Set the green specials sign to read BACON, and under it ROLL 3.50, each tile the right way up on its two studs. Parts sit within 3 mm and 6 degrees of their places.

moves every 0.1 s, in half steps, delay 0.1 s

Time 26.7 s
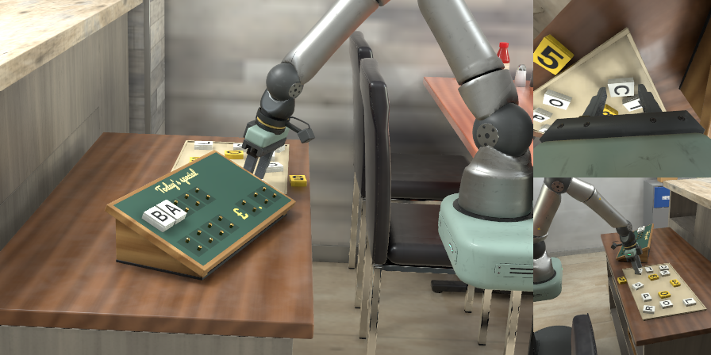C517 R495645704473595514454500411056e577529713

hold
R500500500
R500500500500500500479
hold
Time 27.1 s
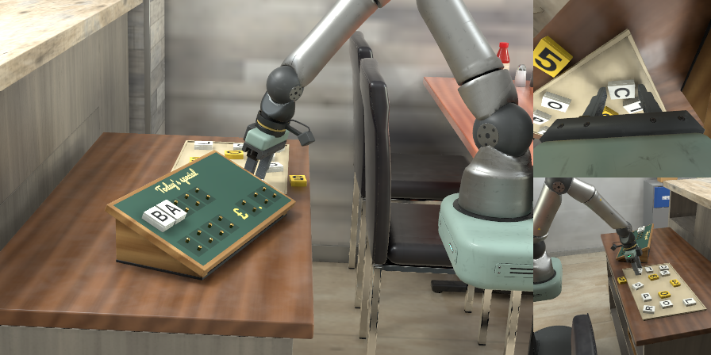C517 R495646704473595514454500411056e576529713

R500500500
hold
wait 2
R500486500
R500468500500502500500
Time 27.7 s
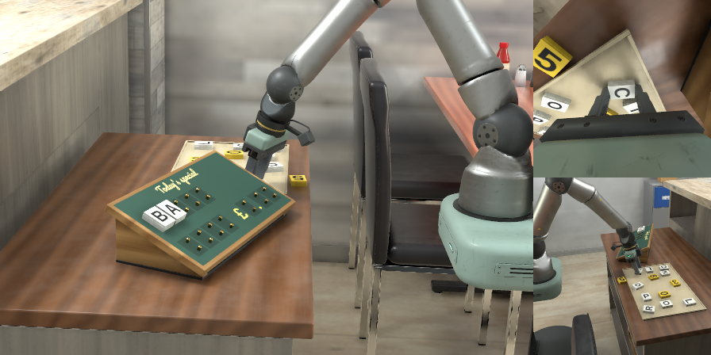C517 R495646704473595514454500411044e576529713

R499440494500506502500
R495418487498514502500e539472480
R489404465495528503500e535470469
R484406448491542506500e524472455
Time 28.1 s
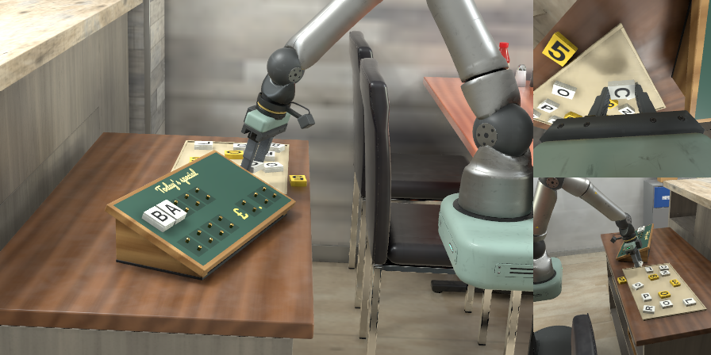C517 R495633702472595515449499414044e582524710

R479418425487548509500e510480449
R474436411482550510500e497490456
R470454398478550511500e483498465
R468468392475550509500
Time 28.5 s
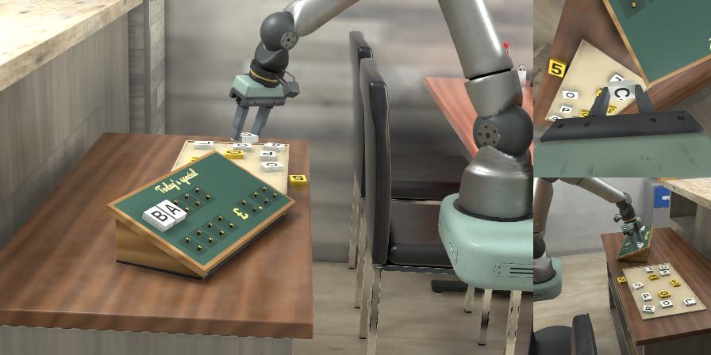C517 R490615687472595515423487438044e585520700

R468482388479550508500
R468492388483552507500
R470500390491552508500
R471506394501552506500
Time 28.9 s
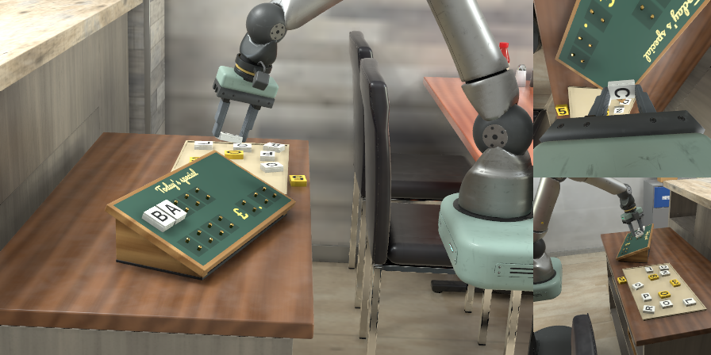C517 R483611662471595512407475475044e577522691

R471512394511552506500
R471518396516552509500
R471522396517550513500
R472524398517548513500
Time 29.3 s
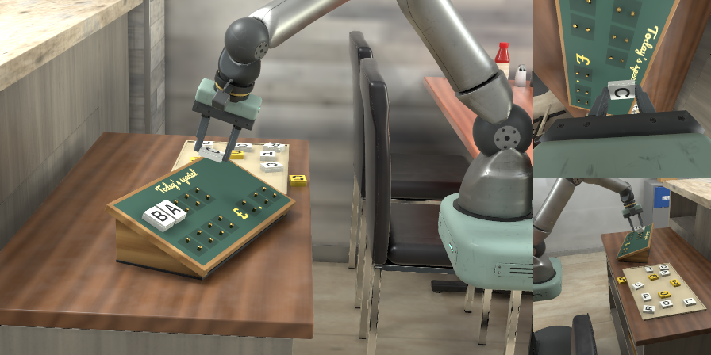C517 R477613639474592528405470512044e561531674

R473530405511538512500
R476534419504524509500e457568427
R480530451501512506500e471550457
R486528478e484530479
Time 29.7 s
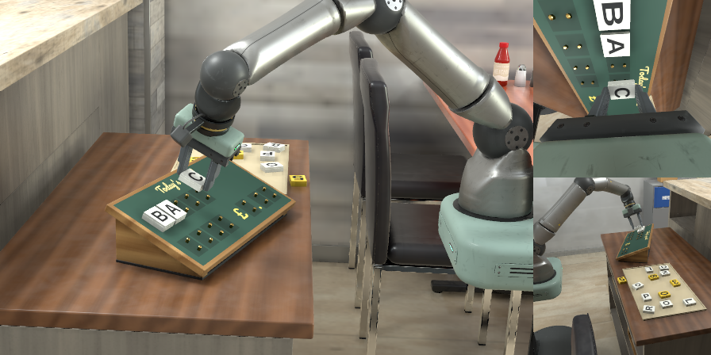C517 R471619618477587543415461535044e549546653

R493518493500500502500e493514493
R496510499
R498504500
R498502502
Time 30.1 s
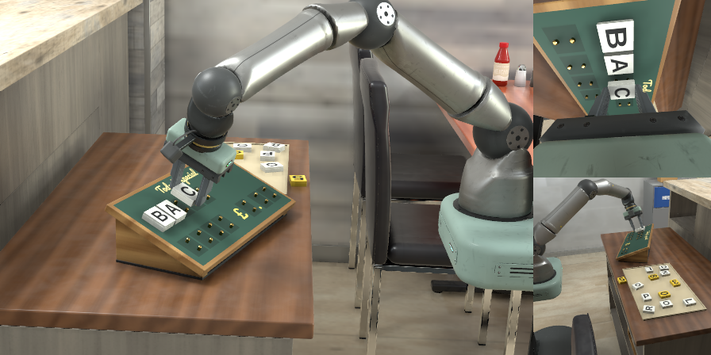C517 R469624615477587544416459537044e546551650

hold
hold
hold
R498506502
R495512503498498500500
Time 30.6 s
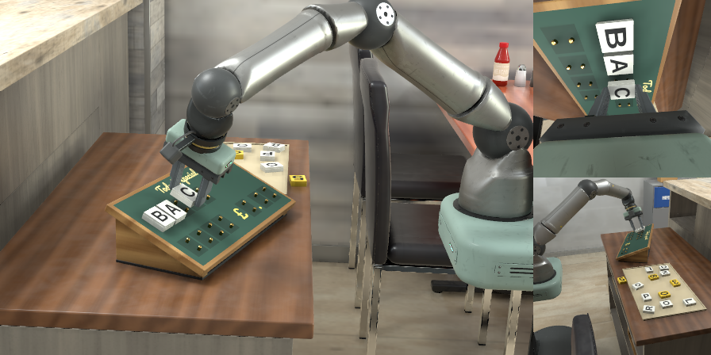C517 R469624615477587544416459536044e546551650

R493516504
R495514503
R494512501
R494510501
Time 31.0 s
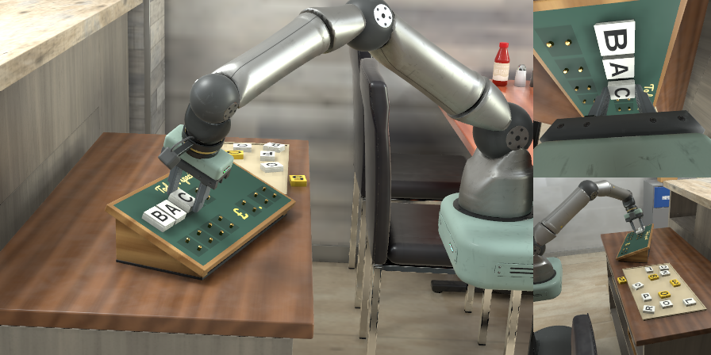C517 R467627616476587543416459536044e545552651

R496508501
R498506500
hold
R500502500
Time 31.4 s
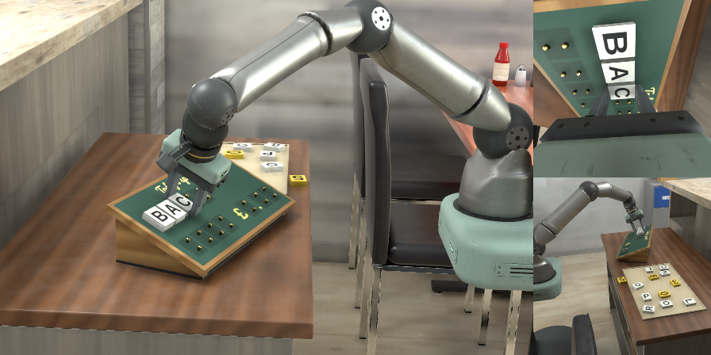C517 R467629616476587543416459536044e544553650

hold
hold
R500502500500500500512
hold
hold
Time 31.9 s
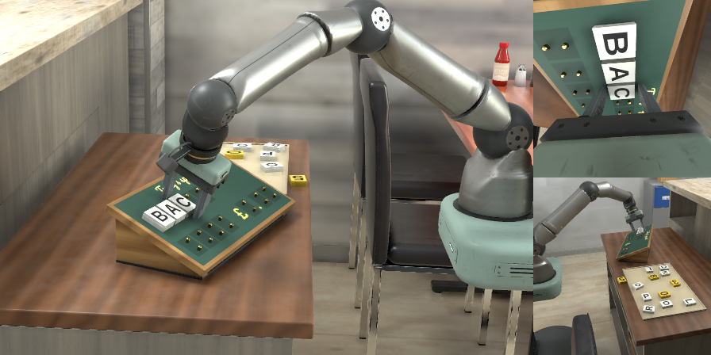C517 R467629616476587543416459536056e544553650

hold
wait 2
R506486499
R512470500
R519446513
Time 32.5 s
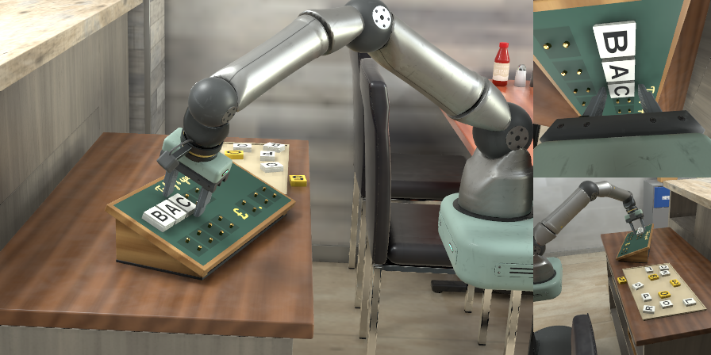C517 R467627616476587543416459536056e545552650

R525430534500498498500
R524432569497496496500
R519448598495494495500
R516464613492492491500
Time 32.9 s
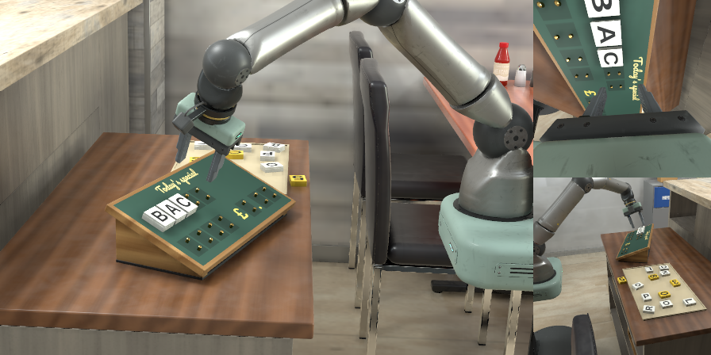C517 R472613627476588541415461535056e552541658

R514478613488490492500e542452588
R511488618485488495500
R511494618483488497500
R511498616484488499500
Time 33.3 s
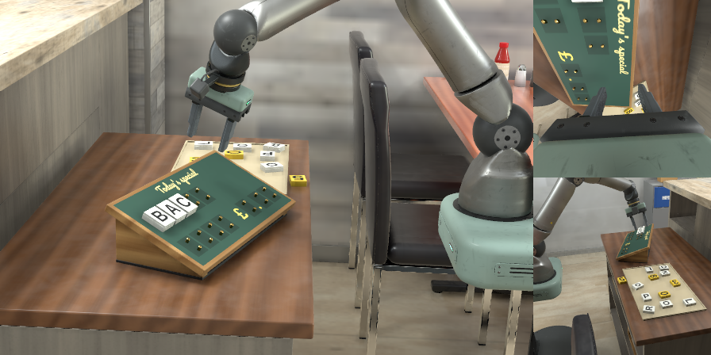C517 R475609653477592531410468531056e562530677

R511502618485488499500
R511506618489488498500
R511508620494488499500
R511512620500488498500e528496549
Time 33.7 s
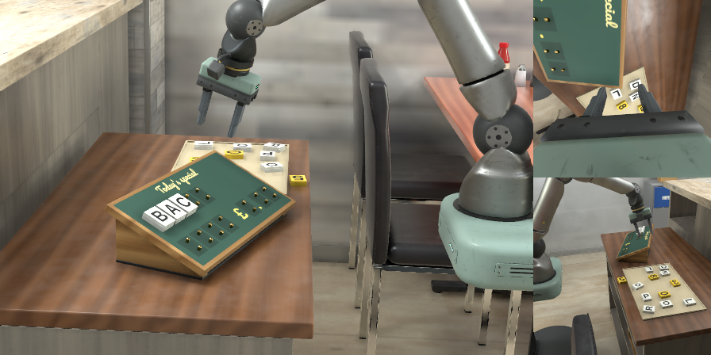C517 R478610679476595519407471525056e573524690

R512514622505488497500e519502547
R512518624509490492500
R514518622510492490500
R512522624514492489500
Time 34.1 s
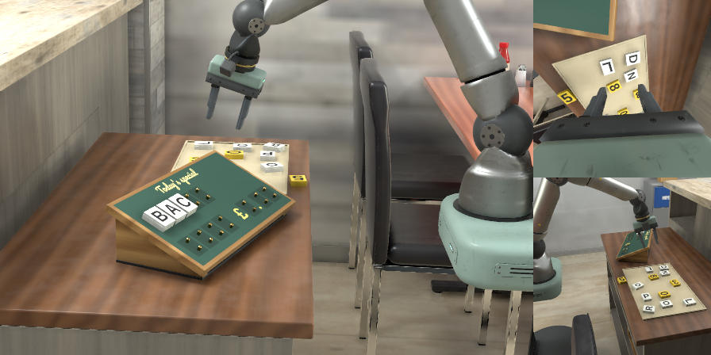C517 R481613707478595521405474516056e577524701

R512524624516492487500
R514524622515492483500
R513528620515492481500
R513532620513492481500
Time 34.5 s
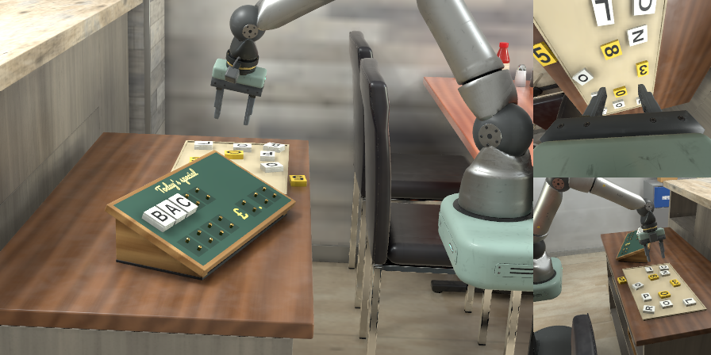C517 R484618734487595530401484507056e575528709

R513534618509492482500e480538553
R515538617505492485500e483542558
R514542613504492489500
R513548599503494493500
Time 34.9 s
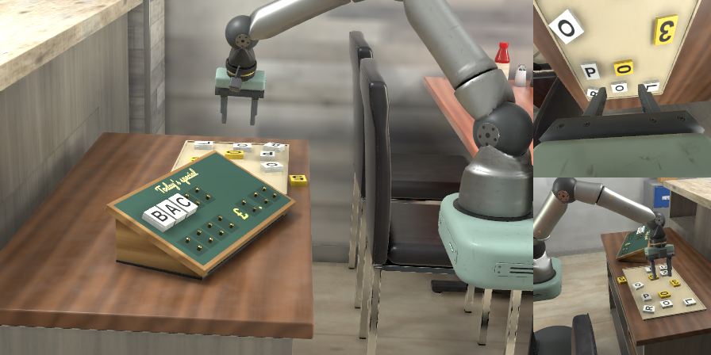C517 R487627760497594535400497500056e570536720

R510550584501498496500
R506544552
R502532522500498500500
R499516506
